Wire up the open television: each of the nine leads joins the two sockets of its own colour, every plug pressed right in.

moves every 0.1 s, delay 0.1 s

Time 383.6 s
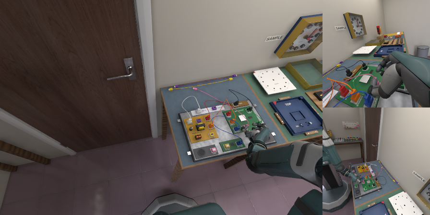C558 R603670331484560578596492526012t517528607i517565608m507543574e569559254 E577558

R446493516494487498500
R440495521494485498500
R437496523494484498500
R435497523494484498500
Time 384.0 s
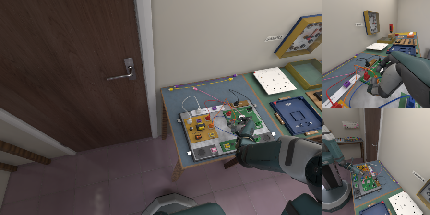C558 R584668336473566570590492542011t518528607i517565608m507543574e561556255 E577558

R435496523494484497500
R435496523494484497500
R435496523494484497500
R435497523494484497500
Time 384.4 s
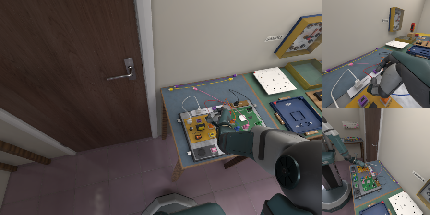C558 R557666345461573556578493563011t518528607i517565608m507543574e549553256 E577558

R434496523495484496500
R435496522495485496500
R435496522495485496500
R434496523495485496500
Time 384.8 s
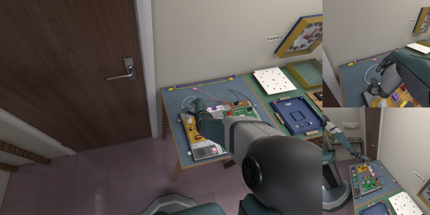C558 R530665354455580540561495579011t518528607i517565608m507543574e538554258 E577558

R434496523496486496500
R436497522496486496500
R440497520496487496500
R446497518497489496500
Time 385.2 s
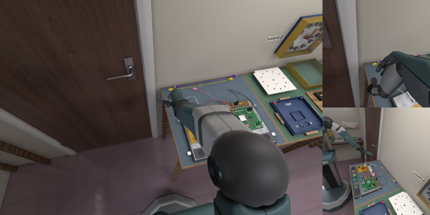C558 R503664363453585524542497590011t518528607i517565608m507543574e527559262 E577558

R460497513498492498500
R474498508499495499500
R488499504
R495500501500499500500
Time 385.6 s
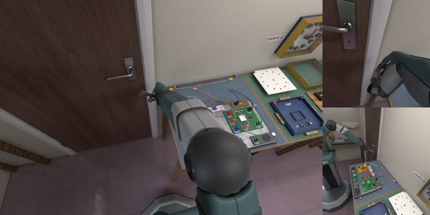C558 R485663368455588515531499595011t518528607i517565608m507543574e521564264 E577558

hold
hold
R502500499 B501500501
B506500499
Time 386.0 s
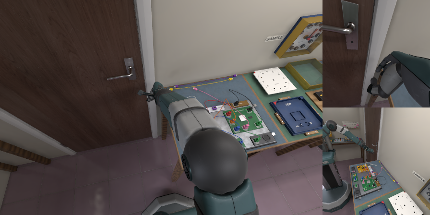C558 R484663369455588515530500595011t518528607i517565608m507543574e520565265 E577558

R501500500 B517500496
B530500494
B542500493
B551500491
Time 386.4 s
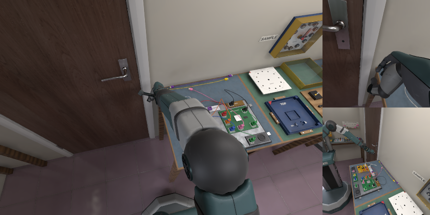C558 R485663369455588515530499595011t518528607i517565608m507543574e521565265 E577558

B558500488
B563500486
B566499484
B566499483
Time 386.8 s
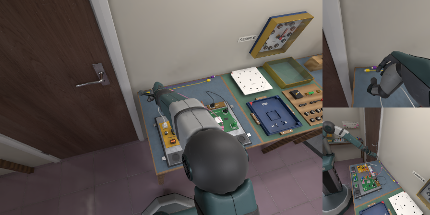C558 R484663369455588515530499595011t518528607i517565608m507543574e520565265 E577558

B562499485
B557500487
B549500488
B540500489
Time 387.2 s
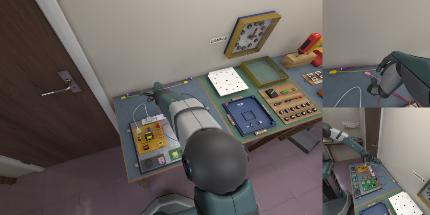C558 R484663369455588515530499595011t518528607i517565608m507543574e520565265 E577558

B528500491
B516500495
hold
hold
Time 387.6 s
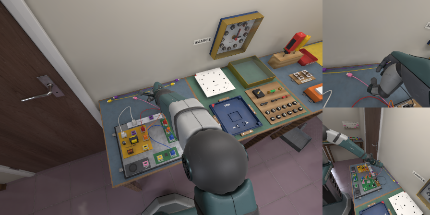C558 R484663369454588515530500595011t518528607i517565608m507543574e519565265 E577558

hold
hold
hold
hold
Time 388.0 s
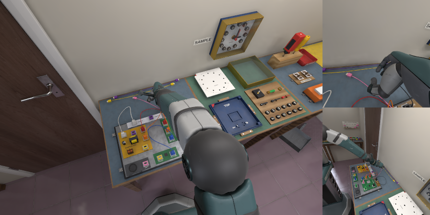C558 R484663369455588515530499595011t518528607i517565608m507543574e520565265 E577558

hold
R493505503
R485512508500499501500
R476520513500498501500
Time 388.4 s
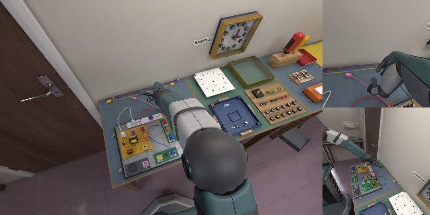C558 R483664369454588515530500595011t518528607i517565608m507543574e519566265 E577558

R469526517501497502500
R464529519501497502500
R465529518501497502500
R470528515501498502500
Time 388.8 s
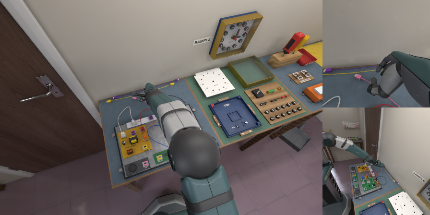C558 R471674376452587513526500596011t518528607i517565608m507543574e514579272 E577558

R477527512501499502500
R485524508
R493522504
R498517501
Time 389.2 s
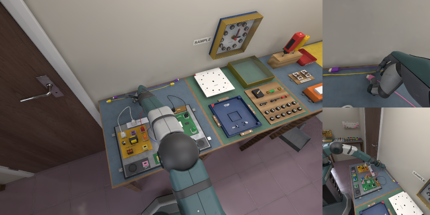C558 R460685381450586512524500597011t518528607i517565608m507543574e509595275 E577558

R500512500
R500507500
R500504500
Rt500501500
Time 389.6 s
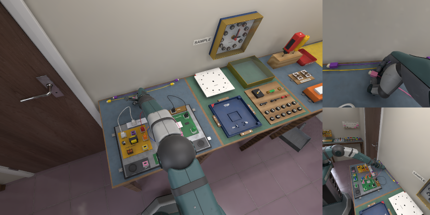C558 R460691382450586513524500597011t518528607i517565608m507543574e508600276 E577558

hold
hold
Rt500505500i501495500
R500504500
hold
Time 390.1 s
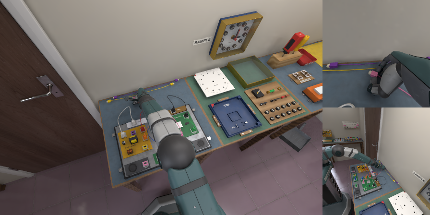C558 R460691382450585513524499597008t518530606i518563608m507543574e508601277 E577558

Rt499503500i500495500
Ri500495500
Rt499499500i499500500
Rt500507496i502492496m500500499
Rt501517490i503485489m500500497
Rt502523486i505479485
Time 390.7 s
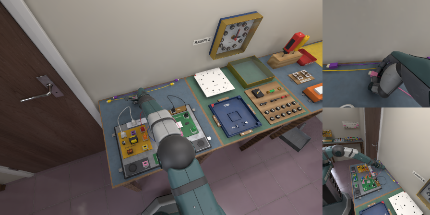C558 R460691382450585513524499597003t519533606i519558607m507543573e508601277 E577558

Rm500500497
Rt502524485i504477484m500500497
R500503499m500500497
Rm500500497
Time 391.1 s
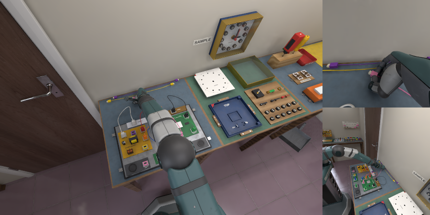C558 R460691382450585513524499597002t519534606i519558607m507544570e508601277 E577558

hold
Rt502524483m500500497
R500502499
R501497498
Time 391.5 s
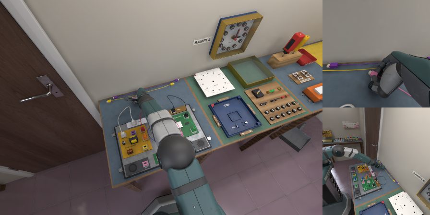C558 R460691382450585513524499597002t519534607i519558608m507544566e508601277 E577558

R502491498500500499500m500501498
R504480496501498498500t501523485i505478484m500501498
R508471492502497496500t500519488i504481487m500500497
R512465487502494493500t500515491i503484490m500500497
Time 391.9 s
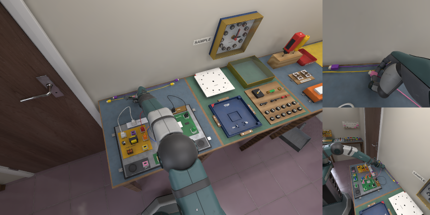C558 R461685380451586513522498597002t519534607i518558608m507545564e509596276 E577558

R515461483503492490500t500511494i503488493m500501498
R517462476505488487500t500512493i502486492
R519466468507484483500t501515492i501484490
R520473460508480479500t502517490i498483488m500500501
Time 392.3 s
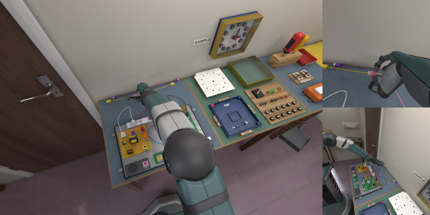C558 R468670372464592513507489599002t518534606i524558609m507545561e512577270 E577558

R522480451509476475500t503520488i500481486
R523486445510473472500t504522486i504478484
R523487442511471470500t504524483i505476481
R523488441511471470500
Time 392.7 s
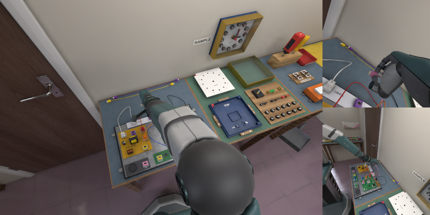C558 R479662352494598520467479592003t518534607i518558609m507545562e516558258 E577558

R523489441511471470500
R523489442511471470500t502524483
R524489443511472470500
R522491450510476474500
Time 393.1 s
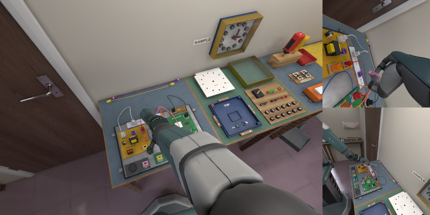C558 R490657328522589541425489565003t520534607i518558609m507545562e521543242 E577558

R517494463507482481500
R510497478504489488500
hold
Rt501523484i505478483
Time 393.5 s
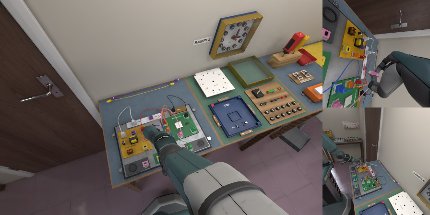C558 R497654315531577555411503546003t520534607i518558609m507545562e525537230 E577558

Rt501519488i505481486m500500499
Rt500515491i503484490m500501498
Rt500511493i503488492m500501499
B503500504
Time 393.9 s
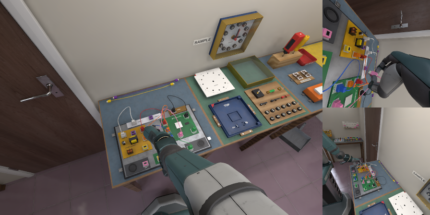C558 R497654315532577555411503546003t520534607i519558609m507546561e525536230 E577558

Rt500511494m500499501 B511500513
B523501527
R501500500 B535501541
B546502553
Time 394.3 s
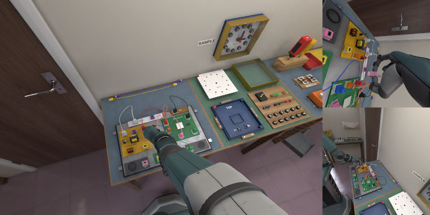C558 R497654315532577555411503546002t517534607i527557608m507545562e524536230 E577558

R500500499t504512494i494488492m500500501 B554503563
B560504570
B563504573
Rt505512493i495488491 B564504574
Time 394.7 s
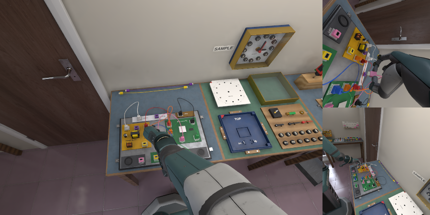C558 R496654315531577555411503546002t517534607i526557608m507545562e525536230 E577558

B563504573
B559504569
R499500500t503512494i500488493 B553503561
B544503550
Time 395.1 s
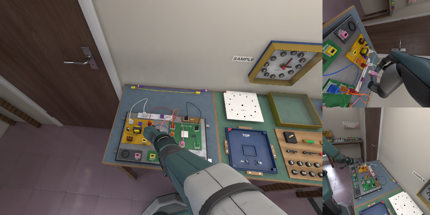C558 R496654315531577555411503546003t521533607i519558608m507545563e522536229 E577558

R499500500 B534502539
B521501524
B509501510
R500500500 B502501511
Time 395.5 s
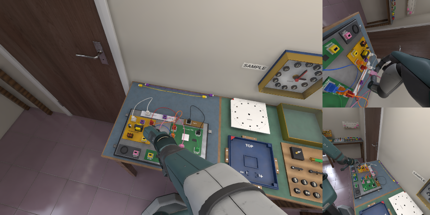C558 R496654315531577555411503546003t521533607i521558608m507545563e524536230 E577558

B499501526
R500500500 B499501545
B500501559
R499499500 B501501564
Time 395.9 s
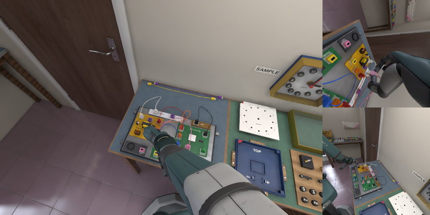C558 R496654315531577555411503546003t521533607i521558608m507545563e526536230 E577558

B500501561
B500501550
B500501535
B500501516
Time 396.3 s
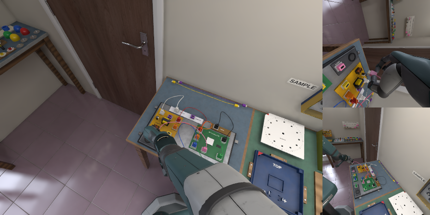C558 R497654315532577555411503546003t520533607i521558608m507545563e526536230 E577558

R502500500
hold
R500500499
hold
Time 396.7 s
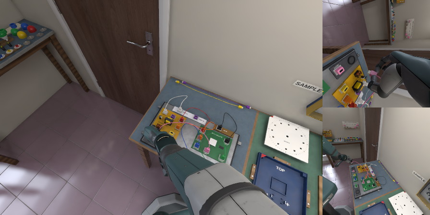C558 R497654315532577555411503546003t520533607i521558608m507545563e525536230 E577558

hold
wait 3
R501504500t502510495i500489493
R501510499499500500500t501508496i499491495
R502517499498501500500t500507497i499493496
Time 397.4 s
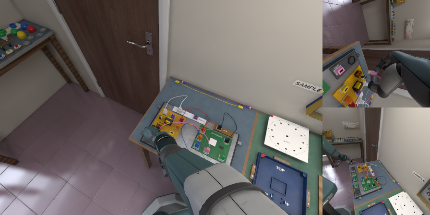C558 R497654315532577555411503546003t520533607i520558608m507545563e525537230 E577558

R503523499498501500500t500506497i500495497
R504526499498501500500t499505498
R504526499498501500500i501496498
R503526499497501500500t499504498
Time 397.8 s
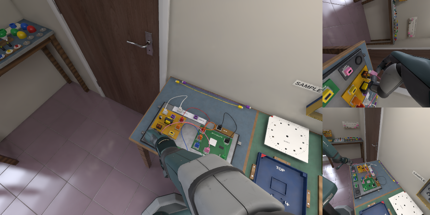C558 R498663314533579552412505547003t520533607i518558608m507545563e522540237 E577558

R503525499497501499500m500500501
R503519499t500503498
R502513499499501500500i500497498
Rm500500501
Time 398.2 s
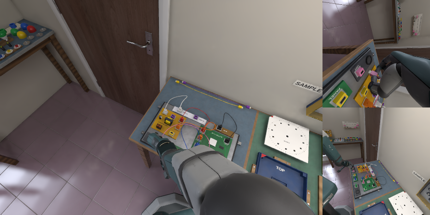C558 R499674314534580549413507548003t519533607i519558608m507545563e520546245 E577558

R500502500m500499502
R500500500
hold
R500500499501500500500
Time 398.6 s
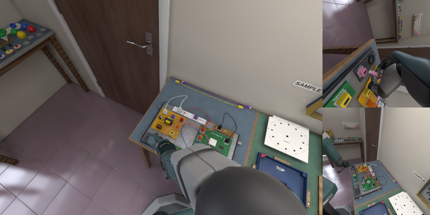C558 R500675314534581549413507549003t520533606i518558608m507544565e520547246 E577558

R499504498504499500500
R498508497506498501500
R499507498
R500503499502499500500
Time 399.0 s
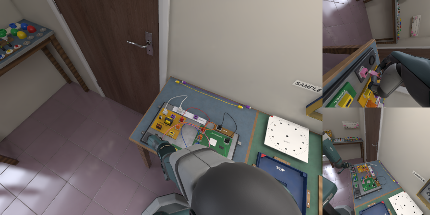C558 R499677313533578553412504548003t520533606i518558608m507544565e518549249 E577558

R503500501501500500500
R505500502500501500500
R507500503500502500500
R506500503
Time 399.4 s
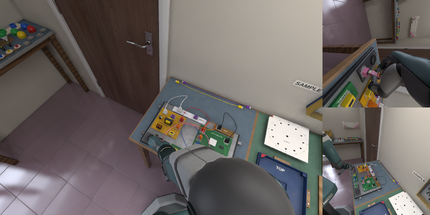C558 R500678314533577554412504548003t520533606i518558608m507544565e519549249 E577558

R504500501500501500500
R501500500499501500500
R498499499493501498500
R496499498487500497500
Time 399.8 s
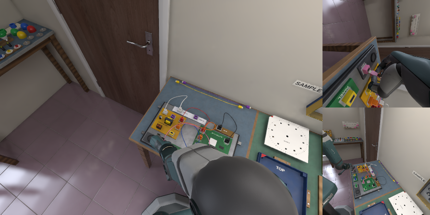C558 R502678315534578553413504550003t520533606i518558608m507544565e519549250 E577558

R496501498490500498500
R498502500
R500502503499501500500
R500502504
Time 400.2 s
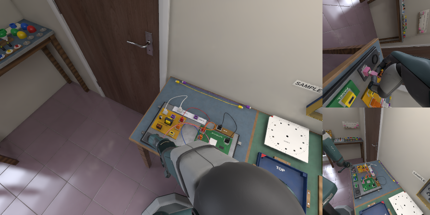C558 R501678314536583543414512549003t519533606i518558608m507544565e520548248 E577558

R498502504503499501500
R496502502507498501500
R499501497511498502500t500502499m500500501
R501500494513498503500t501503499i501495498
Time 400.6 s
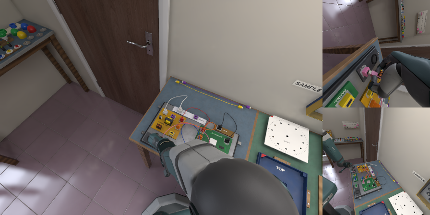C558 R500679315535581547413510549003t519533606i518558608m507544565e519549249 E577558

R500500495511499503500t501504499m500501499
R498501496508499502500t501505498i501494497m500501498
R499501496506499502500
R501501495505499501500t501506497i501494497m500500498
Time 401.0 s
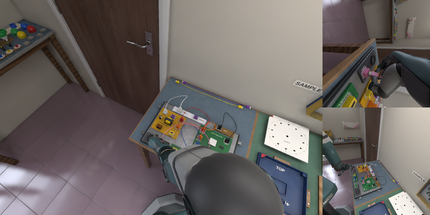C558 R499678314531575559412499548004t518533607i518558608m507545565e517551251 E577558

R501501497505499501500t501507497i501493497
R499501498505499502500
R499501497505500502500t502507497
R500501496504500502500
